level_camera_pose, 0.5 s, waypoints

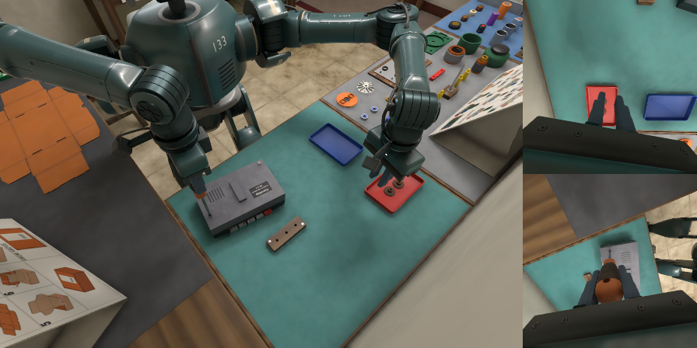R -151 462 304, -1 100 0, -52 0 86, 31. L 239 565 365, 0 100 0, -47 0 88, 18. Base. Camera 676, -4 83 56, 100 5 0
R462616326499600500448500586031 L560641341500600500453500588018 B500500500

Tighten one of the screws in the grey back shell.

R462614326499600499430500571001
